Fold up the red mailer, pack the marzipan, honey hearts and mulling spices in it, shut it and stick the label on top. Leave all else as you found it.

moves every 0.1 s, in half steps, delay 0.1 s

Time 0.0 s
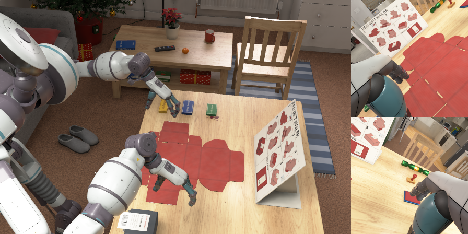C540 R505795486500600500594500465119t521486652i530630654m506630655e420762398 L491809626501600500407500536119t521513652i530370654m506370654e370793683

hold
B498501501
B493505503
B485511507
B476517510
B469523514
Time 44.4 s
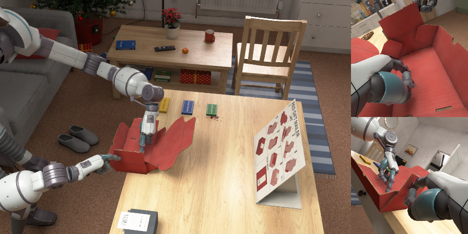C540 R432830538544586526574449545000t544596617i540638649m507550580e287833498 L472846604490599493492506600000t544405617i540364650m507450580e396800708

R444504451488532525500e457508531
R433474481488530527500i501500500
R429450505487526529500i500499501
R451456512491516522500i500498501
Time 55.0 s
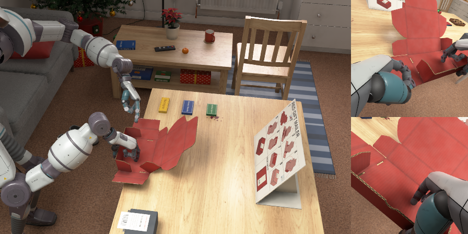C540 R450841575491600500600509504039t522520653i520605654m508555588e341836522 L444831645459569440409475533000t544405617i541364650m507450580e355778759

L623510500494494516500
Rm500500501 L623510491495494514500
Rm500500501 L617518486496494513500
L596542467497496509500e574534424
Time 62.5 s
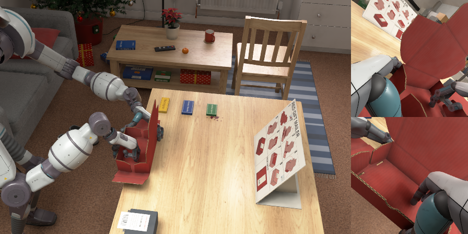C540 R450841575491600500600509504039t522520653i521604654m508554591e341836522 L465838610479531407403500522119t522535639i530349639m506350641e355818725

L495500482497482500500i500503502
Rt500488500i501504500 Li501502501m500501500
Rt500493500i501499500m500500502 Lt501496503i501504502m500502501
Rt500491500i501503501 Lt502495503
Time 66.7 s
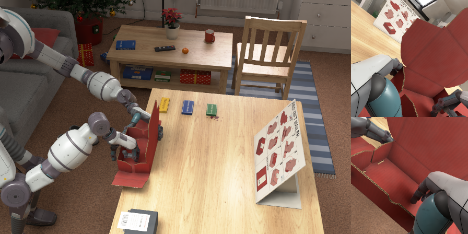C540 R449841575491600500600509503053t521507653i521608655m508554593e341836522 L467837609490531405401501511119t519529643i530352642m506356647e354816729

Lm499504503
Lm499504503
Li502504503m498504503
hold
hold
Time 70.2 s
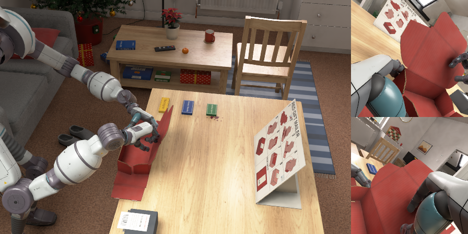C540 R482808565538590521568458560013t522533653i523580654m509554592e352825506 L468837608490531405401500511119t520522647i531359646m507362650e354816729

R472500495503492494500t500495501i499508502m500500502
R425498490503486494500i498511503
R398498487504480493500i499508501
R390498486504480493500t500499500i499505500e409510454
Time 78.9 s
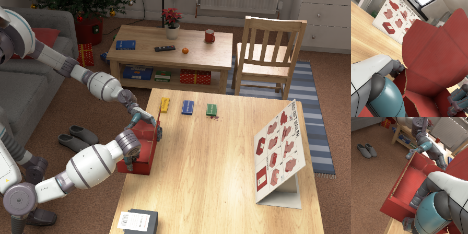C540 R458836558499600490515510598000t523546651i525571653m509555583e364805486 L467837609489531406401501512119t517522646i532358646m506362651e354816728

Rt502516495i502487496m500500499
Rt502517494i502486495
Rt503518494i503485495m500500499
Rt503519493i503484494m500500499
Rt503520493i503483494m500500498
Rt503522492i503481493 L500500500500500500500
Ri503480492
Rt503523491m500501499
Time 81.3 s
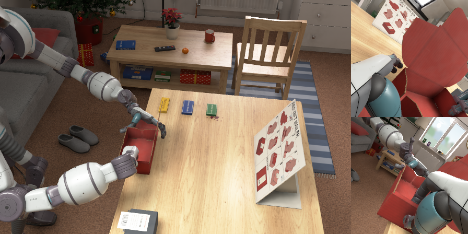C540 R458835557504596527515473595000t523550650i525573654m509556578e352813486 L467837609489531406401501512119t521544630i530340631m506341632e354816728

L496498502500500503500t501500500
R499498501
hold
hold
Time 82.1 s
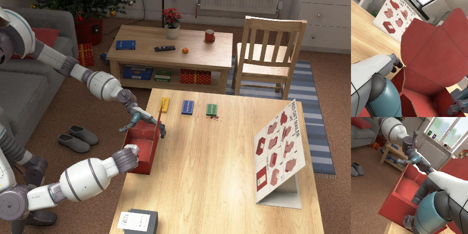C540 R458836558502599515515484598000t523550651i524573654m509556578e355811485 L467836609489531406401500512119t521544630i530340630m506340631e354815729

R499528499t504504499i501492498
R499534499t503503499i500494498 L503500503
R499534499499500501500t499503499i501494498 L505500524
Rt498503499i501495498 L509502549
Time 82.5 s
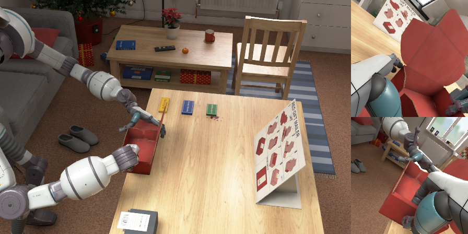C540 R458837558503599514515486598000t525547652i524572654m509557577e356810486 L467836610489531406401500512119t521544630i530340630m506340631e354815729

Rt498503499i501496499 L511500565501500499500
Rt498502500i500497500 L511490568504500496500
L507470563512502487500
L498452558519506479500
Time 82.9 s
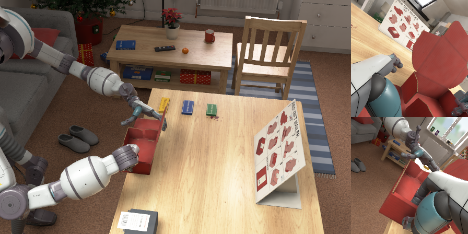C540 R458837558504599514515486598000t523546652i524572654m509557576e356810486 L468835623489533406401502512119t521544630i530340630m506340631e350814733

Rt499504499i501496499 L495440553523508472500e498442558
L495444547522508474500
Rm500499503 L498466531515506484500
L500488511
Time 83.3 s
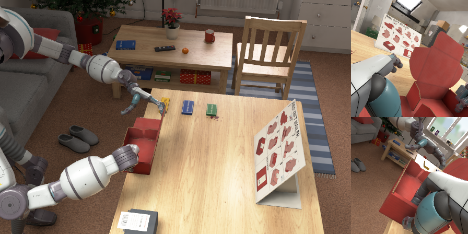C540 R458837558504599514515486598000t523546652i525572654m509557576e355810486 L467824633493548413403517518119t521544630i530340630m506340631e349804744

hold
hold
L504502498
hold
hold
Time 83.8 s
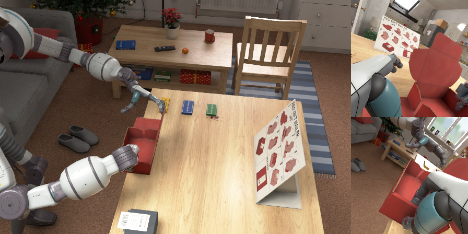C540 R458837558504599513515486598000t523546652i525572654m509557576e355810486 L466824634492549413403517519119t521544630i530340630m506340631e349802745

L507504498
hold
hold
hold
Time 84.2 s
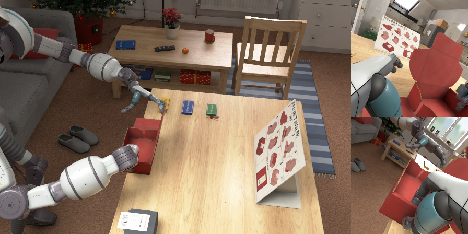C540 R458837558504599513515486598000t523546652i525572654m509557576e355810486 L467824634492549413403517519119t521544630i530340630m506340631e349803745

Li499501501
Lt500496505i497506507m500516507
Lt500487513i494515515m500560506
Lt498477518i493523518m502593481
Lt499475516i494524515m503584459
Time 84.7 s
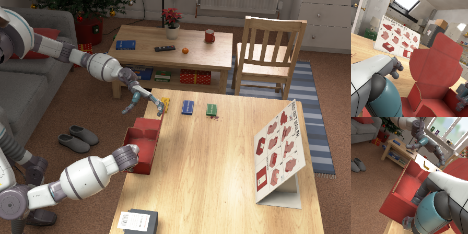C540 R458837558504599513515486598000t523546652i525572654m509557576e355810486 L467824634492549413403517519119t521537639i526348640m505379640e349802745

Lt502482510i497518509m505546460
Lt503490504
Lt501496502m500503492
Lm500502495
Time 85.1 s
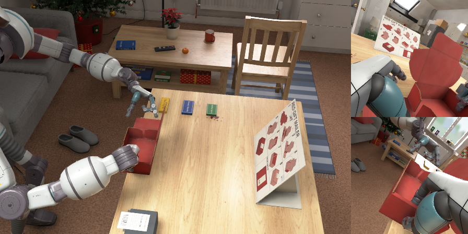C540 R458837558504599513515486598000t523546652i525572654m509557576e355810486 L467824634492549413403517519087t523514652i522370652m508444597e349802745

hold
R499522499t499502499i500498499m500499502 L503500503501500496500t499491502i500510502
R501514499t500501500i500499500m500500501 L503498508504504487500t500488501i500513502
R507502498500498503500t500499500i500501500 L501496514505506477500t500486501i500515501
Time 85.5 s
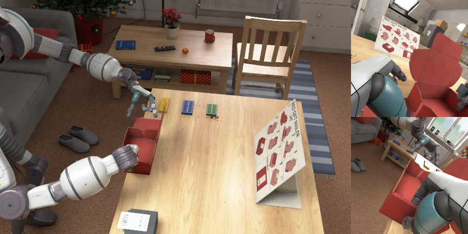C540 R458837558504599513515486598000t523546652i524572654m509557576e355810486 L467824634493550414404519519079t522510653i522376654m508446593e349803745

R510492498500496503500 L499496516506508473500t500488500i500512500
R510478495503496503500t500499500i500501500 L498496517506508473500t500489500i500510500
R504458493508498500500t500499500i500501500 L496492519506508473500t500489500i500510500
R500446489513500498500t500495500i499505500m500499501 L495494517506510473500t500489500i500511500
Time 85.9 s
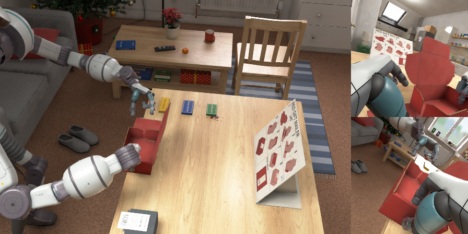C540 R460834557502599514513486598001t523544652i524574654m509557577e358809486 L467823638498555416410535526055t522494653i522392654m508446593e345807742

R497440486515500498500t500490500i499509500m500499506 L495494517506510473500t500489500i500511500
R503450503508500500500t499488500i498510500m500499507 L498496517506508473500t500490500i500511500
R517468543490500502500t499491501m500498510 L498496517506508473500t500490500i501511500
R529484587475500504500m500499509 L498496517506510473500t500491500i501511500
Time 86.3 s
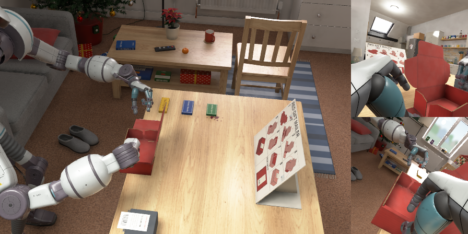C540 R460823557503598521513478597015t522534653i523583654m509555583e358808484 L467822641504558419420550533036t522481653i522405655m508446593e341812739

R536490605465500506500m500499508 L496498519506510473500t500491500i500504500
R532510589469500504500t500499500m500499504 L496498519506508473500t500492500i500504500
R519554550482500502500m499500503 L492498517506508473500t500497499i500505499m500500499e488516486
R503594514 L486500515506506473500t500501500i499500500m500499500e483516487
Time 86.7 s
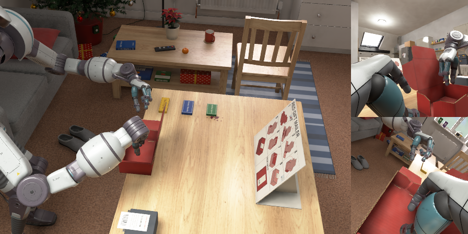C540 R466823574500600500513500599018t522531653i522585654m509554592e374803494 L466821645511561421433563540022t522471653i522413655m508446593e339816734

R498604496 L479506511507506471500t500499500i500501500e473520485
R497590497 L472512510507504471500t500493499i500505499m500500499
R499570501 L465518511505502472500t499500500i500499500m500501500
R500548503 L459524511505500472500t500499500i500500501m500501500
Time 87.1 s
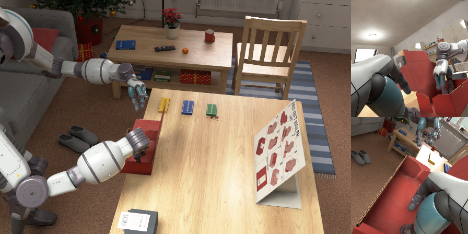C540 R466842574500600500513500599019t522530653i523585654m508554593e371808497 L462822648520562424448573545017t522468653i523416654m508446592e334820731

R499536499i500502501 L458526510505500472500t501493499i501506499m500500498
Rt500505499i500499500m500500499 L461528510506502473500t500501500i500499500m500499500
Rt500509499i500496500m500500497 L463528507506502473500t500501500i500499500
Rt500512498i501493499m501499496 L463532507506502473500i499496501m500500502
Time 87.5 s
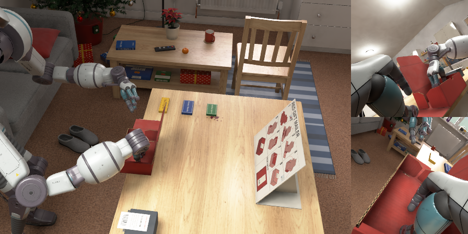C540 R466842575501600500513500599019t522529653i523584654m508554592e370809498 L453827650532559426464580548015t522466652i523417654m509446592e322826725

Rt500513498i501492499m501500496 L466538507506500473500e451522468
Rm500500496 L472548507506498473500e455522463
Rt501509498i501494499m500500496 L479560505509496473500
Rt500503500i500497500m500500496 L483574503509496473500
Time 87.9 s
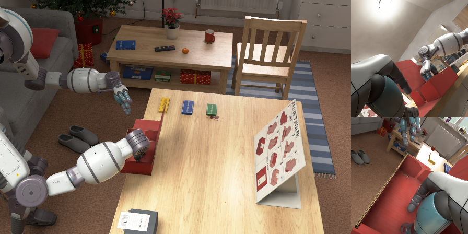C540 R466842575501600500513499599013t522535652i523582654m509554587e370809498 L447834652544555429480583552018t521469653i523414655m509446593e312831718

Rt500501500i500499500m500500496 L486578503509496473500
Rt500499500 L489572503508496477500
Rt500498501i500501501m500501499 L496544502
Rt500497501m500501502
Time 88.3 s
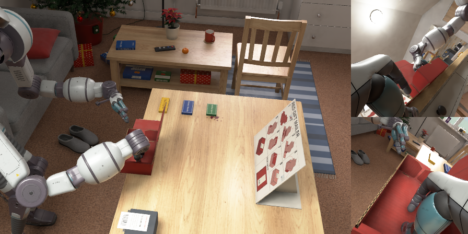C540 R466842575501600501513499599012t522536652i523582654m509554583e370809498 L443848653556550434493583556018t521469653i523415655m509446593e305836706

Ri500502501m500500503
Rm500500504
Rt500496501m500500504 L504504498500500500500
Rm500500504 L510522493497498497500
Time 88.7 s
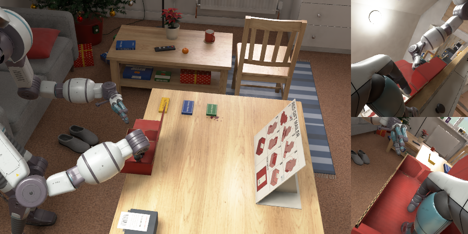C540 R466842575501600501513499599012t522536652i523582654m509554586e370809498 L444849653556550434493582556018t521469653i523415655m509446593e305837705

L518544487494494495500e508516461
Rm500500502 L530554482490496493500
Rm500500502 L542550484488498492500
L555536485491500492500
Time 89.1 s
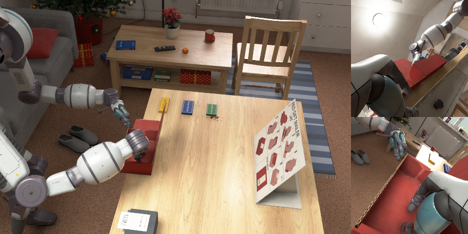C540 R466842575501600501513499599012t522536652i523582654m509554590e370809498 L447856650559544433496585552018t521469653i523415655m509446593e307839699

L560522488
L548486493501500501500
L523452499e512492525
L506428500503502506500
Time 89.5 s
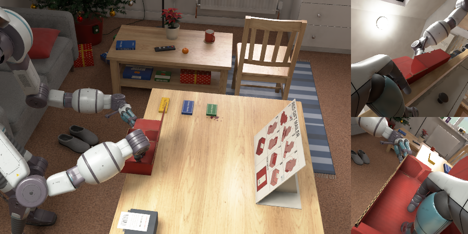C540 R467842575501600501513499599012t522536652i523582654m509554591e370809498 L457857648560540431498587549018t521469653i523415655m508446593e318842693

L504422496502506507500
L505422486503512511500
L505424477508516515500
Ri499503501 L506428470512520519500i499498500e545464578
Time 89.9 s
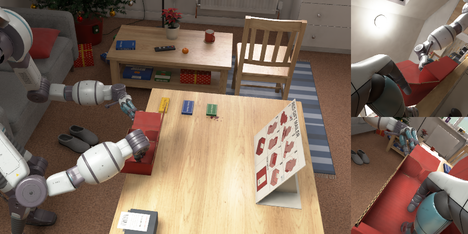C540 R467842575501600501513499599012t522536652i523582654m509554591e370809498 L456842647554545429496586552017t521469653i523416655m509446593e318839701

L504434466512524522500e560458580
L510442463514528524500i499497500e576454574
L514450458515528522500e589452560
L518458457519528521500e598452547
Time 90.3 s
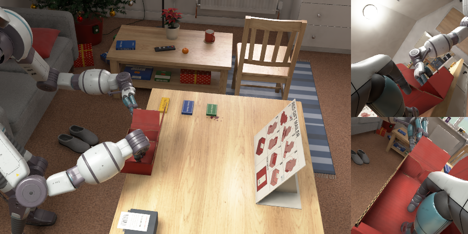C540 R467842575501600501513499599012t522536652i523582654m509554591e370809498 L456829640535559427493579560018t521469653i523415655m509446593e329831716

L522466455521528519500e603452533
L529472456522528518500
L535476456523528516500
L539480455526526516500
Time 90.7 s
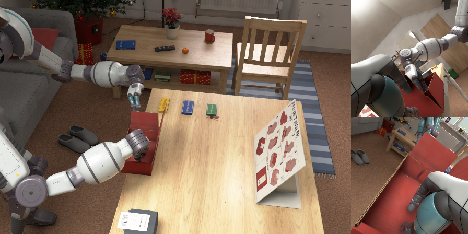C540 R467842575501600501513499599012t522536652i523582654m509554591e370809498 L460823631513572432497569572018t521469653i522414655m509446593e350821724

L544482453527526512500
L536486452524522506500
L526488448520516502500
L515494448516510501500
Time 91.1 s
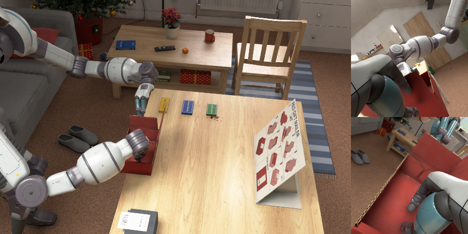C540 R467842575501600501513499599012t522536652i523582654m509554591e370809498 L466820623497583444505556583018t521469653i522414655m509446593e373812720

L512498449511508500500
L507514452507506498500
L504530457506502500500i499497501
L500544470508500500500
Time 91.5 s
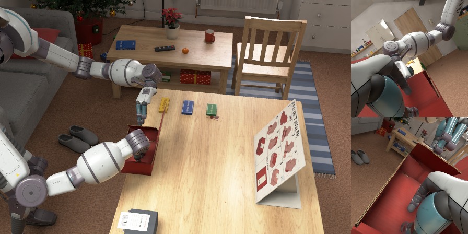C540 R467842575501600501513499599012t522536652i523582654m509554591e370809498 L467820614495587451510550586017t521469653i523416654m509446593e382810714

L501546482515498498500i499497501
L502540489527498498500
L502530489537500496500
L504524487541500494500
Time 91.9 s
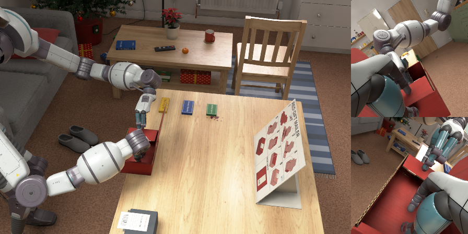C540 R467842575501600501513499599012t522536652i523582654m509554591e370809498 L467828611496593462510538592019t521469653i522413655m509446593e383810712

L502524486542500496500
L502524489542500496500
L502522489542500496500i500501500
L502522489542500496500
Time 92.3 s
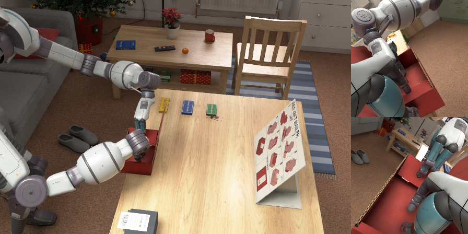C540 R467842575501600501513499599012t522536652i523582654m509554591e370809498 L467832609499600490511510599019t521469653i522413655m509446593e391804711

L504522490539500496500
L504518493528500496500
Li500502499
hold
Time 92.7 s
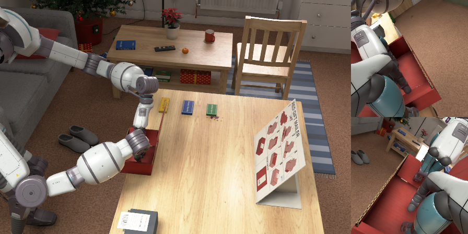C540 R467842575501600501513499599012t522536652i523582654m509554591e370809498 L467835609502599513511487599019t521469653i522413655m509446593e398799707

L504504501501500501500t500500501
Lt500501501i500501500
Lt500497500i500504500m500500499
L503508500t501495499i501507499m500500497
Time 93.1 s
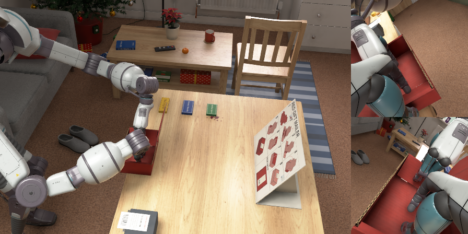C540 R467842575501600501513499599012t522536652i523582654m509554591e370809498 L467835609502599514511486598020t521470654i522413655m509446593e399799706

L504512501m500500496
L504518501t500494499i501507499
L503520500t500494499i501506499m500500498
L501518501499500501500t500494499i501506499m500500498
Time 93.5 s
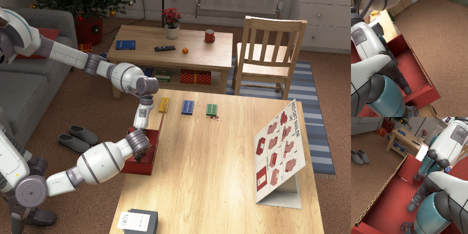C540 R467842575501600501513499599012t522536652i523582654m509554591e370809498 L467836609502599514511486598014t522466653i523418654m509446589e398799706

L503514506497500500500t501492498i501505499
L505510507496500502500t501491498i501505499m500500498
L505506510496500502500t501491498i501506499
L506506511496500502500i501506499
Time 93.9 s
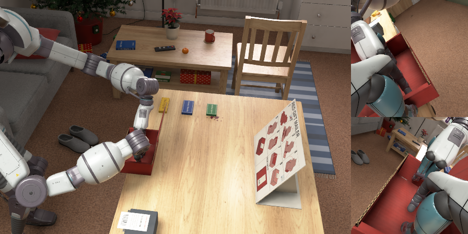C540 R467842575501600501513499599012t522536652i523582654m509554591e370809498 L467838610501599512511488599010t522463652i524421654m509445587e397800707

L505508513494500500500t501490498i501508498m500501498
L505508513t501490498i501509498m500501498
L505508513496500502500t501489497i501510497
Lt502488497i502511497m500501498
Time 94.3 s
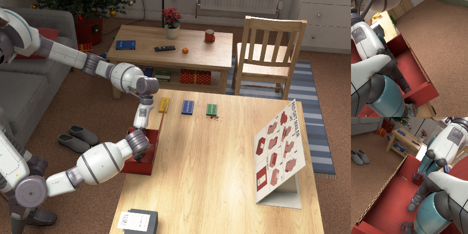C540 R467842575501600501513499599011t522537652i523583654m509554591e370809498 L467837610502599510511490599009t522461652i523421654m509444587e396801708

Lt502487497i502513497
Li502514496
Lt502486496i502515496m500502498
Lt502485496i503517495
L505508510499498501500t502484495i503518494m500501498
L505500510e500492511
